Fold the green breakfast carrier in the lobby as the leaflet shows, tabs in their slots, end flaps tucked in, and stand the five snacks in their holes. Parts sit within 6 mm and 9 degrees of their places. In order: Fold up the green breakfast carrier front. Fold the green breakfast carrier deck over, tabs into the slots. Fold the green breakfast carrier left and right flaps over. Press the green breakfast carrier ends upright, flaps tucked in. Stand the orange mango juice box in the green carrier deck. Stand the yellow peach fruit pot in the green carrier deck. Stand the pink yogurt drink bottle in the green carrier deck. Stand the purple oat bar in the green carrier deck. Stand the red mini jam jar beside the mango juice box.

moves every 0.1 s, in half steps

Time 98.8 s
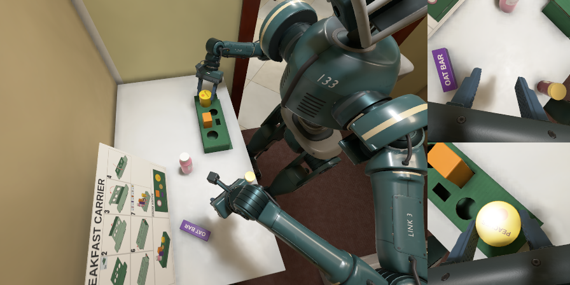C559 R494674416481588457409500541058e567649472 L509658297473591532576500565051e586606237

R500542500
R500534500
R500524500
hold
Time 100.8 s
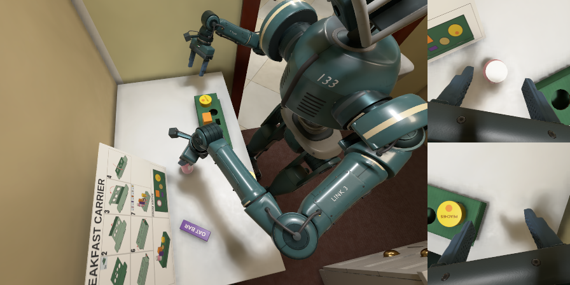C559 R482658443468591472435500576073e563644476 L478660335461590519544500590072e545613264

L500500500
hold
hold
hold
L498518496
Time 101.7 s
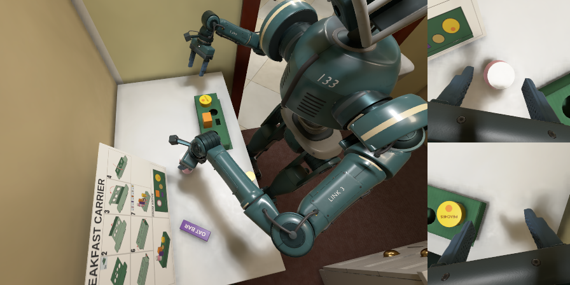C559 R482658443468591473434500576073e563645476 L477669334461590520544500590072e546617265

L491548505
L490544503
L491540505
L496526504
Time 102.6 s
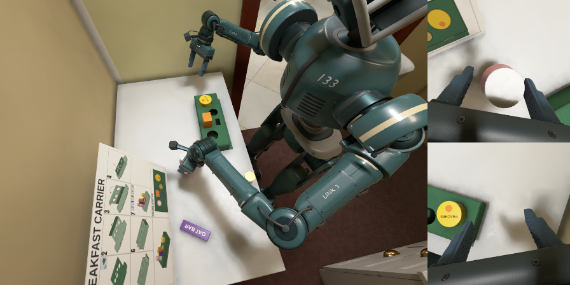C559 R482658443468591473434500576073e563645476 L475680335461590519544500590072e546621268

hold
hold
hold
hold
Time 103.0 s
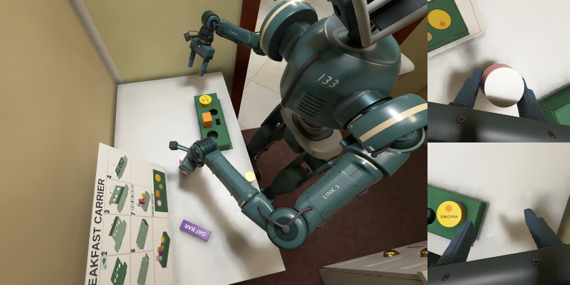C559 R482658443468591473434500576073e563645476 L475680335460590520544500590047e546621268

L502484504500502500500
L505456509500504500500
L517432524500506500500
L535424546500510500500
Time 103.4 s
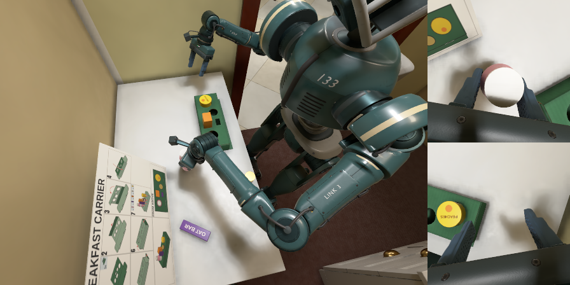C559 R482658443468591473434500576073e563645476 L476674336461590520546500589047e545618267

L547426566500512500500
L552434574500512500500
L558444579500514500500
L562452581500514500500
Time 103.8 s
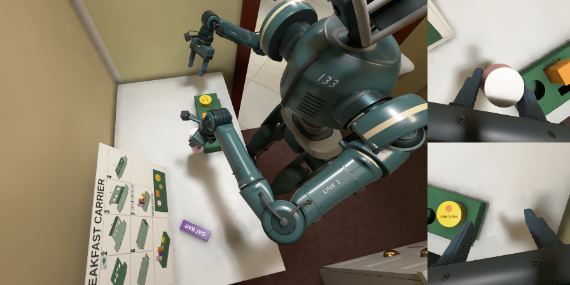C559 R482658443468591473434500576073e563645476 L487658352463590524554500584047e540613271

L562470581500514500500
L562498581500512500500
L549526566500512500500
L530548537500510500500
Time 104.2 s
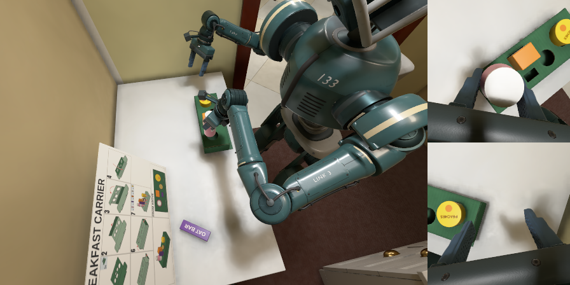C559 R482658443468591473434500576073e563645476 L500657368465590527562501579047e535614280

L513548513
L504526502
hold
L500498500
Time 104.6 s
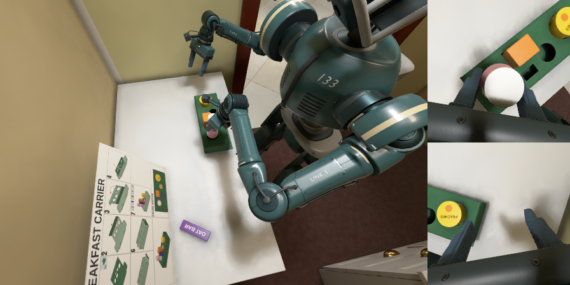C559 R482658443468591473434500575073e563644476 L501663370466590528563500577047e536617282

hold
L500502500
L500510502500502498500
L500518502
L500518502
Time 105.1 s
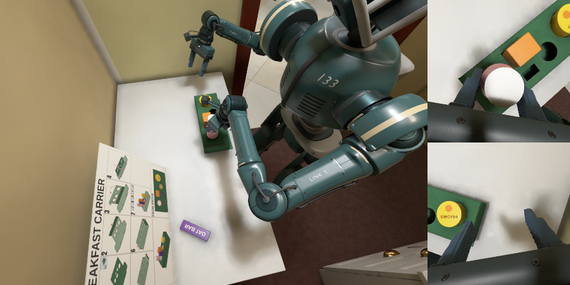C559 R482658443468591473434500576073e563645476 L501666370467590528564500577047e536618282

L500514500
hold
hold
hold
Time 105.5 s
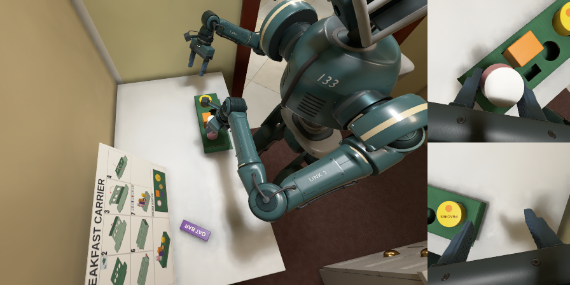C559 R482658443468591473434500576073e563645476 L501667370467590528564500577047e537619282

L500516500e500502500
L500534500e504512500
L500544500e508520501
L500542500e508520501
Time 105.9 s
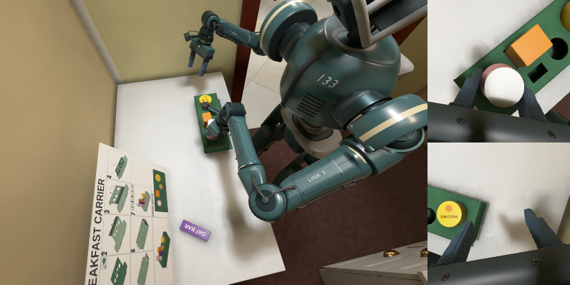C559 R482658443468591473434500576073e563645476 L501674370467590528564500577047e537622282

L500534500
L500522500
L502510500
hold
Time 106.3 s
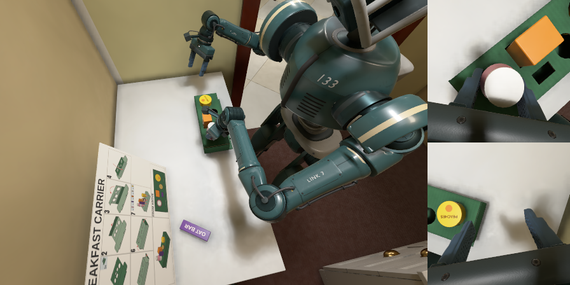C559 R482658443468591473434500575073e563645476 L501678371467590528564500577047e538624282

hold
hold
R500500500500500498485 L500500500500500500515
hold
R500500500500500500500
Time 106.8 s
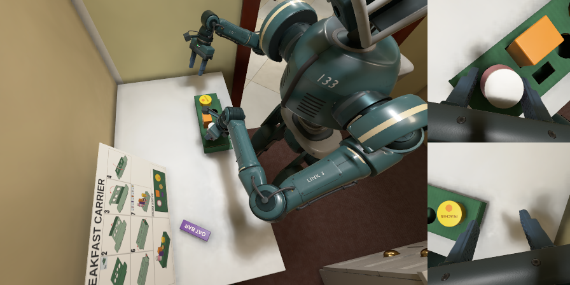C559 R482658443469591473434500575058e562644477 L501678371467590528564500577062e538624282

L500500500
R497506488500504498500 L502484498
R492516467501512494500 L507456493
R486534444501518490500e467510488 L512428485500498500500
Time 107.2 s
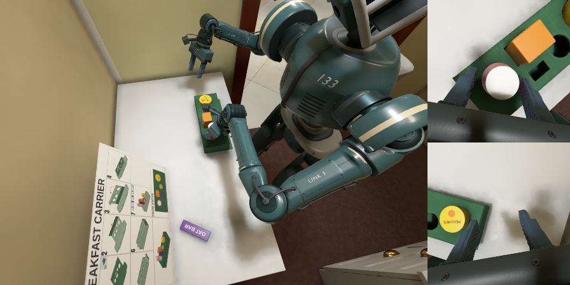C559 R481661439469592475439501579058e561645476 L502672370467590528564500577062e538622281

R482554428502524486500 L516414480500496500500
R479562417502526486500 L520416462500494500500
R478554411502528486500e438524463 L523430438500490498500
R476534403500528486500e420518461 L523446420500486498500
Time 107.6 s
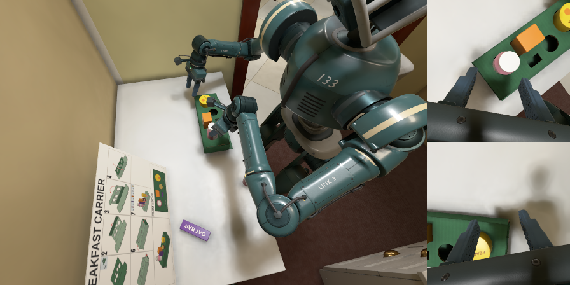C559 R477671424474595480453505588058e550649471 L506657362465590527560500580062e539614273

R475512395500526486500e399496467 L524456410498486498500
R475486399502526486500e387478469 L524462408498486500500
R476460405502528486500e382470459 L524468406500484500500
R480440411500528484500e385464449 L519474401500484498500
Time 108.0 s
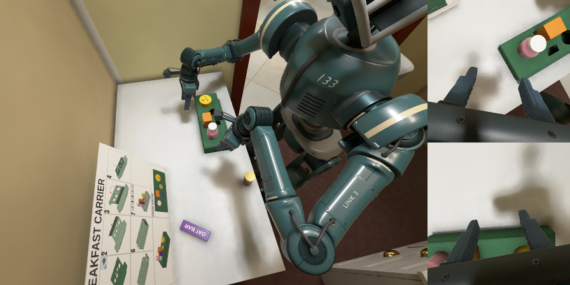C559 R471668401481597487475508597058e527646463 L511648340462590522550499587062e550609258

R483428418500526484500e391456444 L509476400498486498500
R484422426500526484500e400448441 L501480400498486498500
R485418432500526486500e410440442 L501486400500486498500
R487426438499524488500e425442446 L511492403500486500500
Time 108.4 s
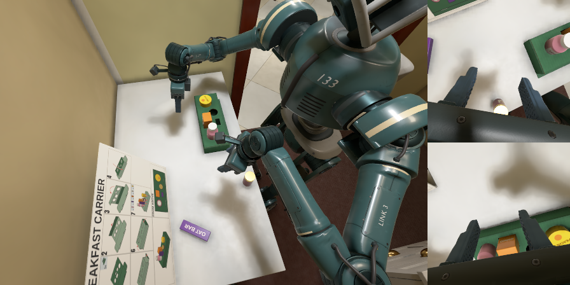C559 R468654387489599490493510599058e505635451 L512644321462590518542499591062e566605244

R490444447501520490500e445452454 L528500407498488500500
R494468463501514492500e466468464 L539510424498488500500
R496486483 L538524446500490500500
R498498496 L527526471500494498500
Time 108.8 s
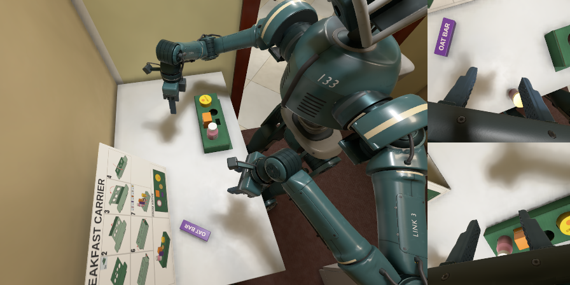C559 R467646379493599492504509600058e497628443 L520647304460591515533500594062e586603237

L511514487
hold
hold
hold
B500502501
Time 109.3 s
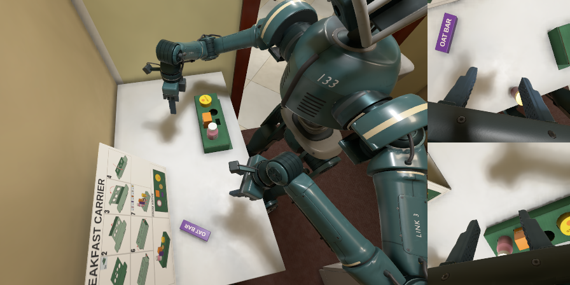C559 R467647379493599491504509600058e497628443 L520648304461591514533500594062e588603236

L500500500 B501506504
B503513508
B504520511
B506526515
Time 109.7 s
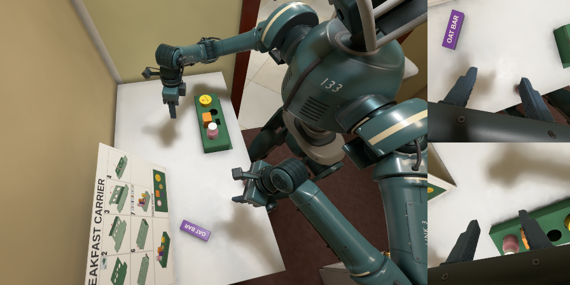C559 R467647374493599491503509600058e497628436 L522648299461591513532500595062e592603232

B507530518
B507533520
B507535520
B507535521
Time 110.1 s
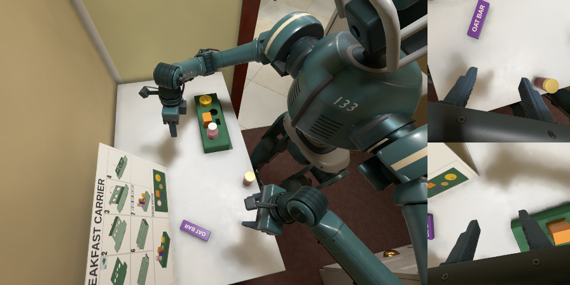C559 R470647351494599491497509600058e495628417 L529648280460591511526500597062e602603218

B507534520
B507531518
B506526515
B505520513
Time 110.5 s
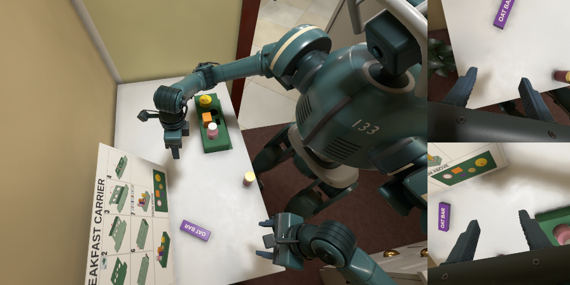C559 R473646331494599491491509599058e495628398 L536648263459591509521499598062e612603205

B503514509
B501508505
hold
hold
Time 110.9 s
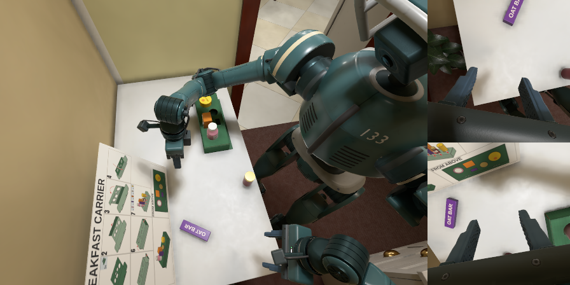C559 R475646324494599490489509599058e495628393 L539648258459591508519499598062e616603201

hold
hold
hold
R504498478501506496500e492490483
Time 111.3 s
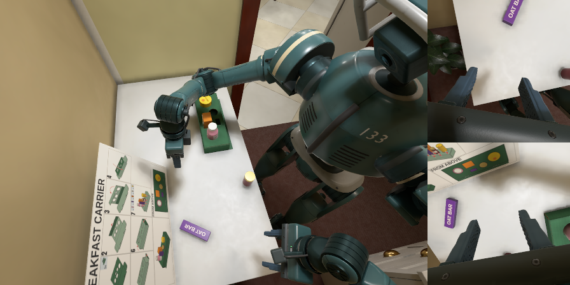C559 R474646325494599490489509599058e495628393 L539648258459591508519500598062e616603202

R506500454502512494500e484480465
R508518432502516492500e481474456
R508540423503518490500e482474452
R506554421501520488500e484474450
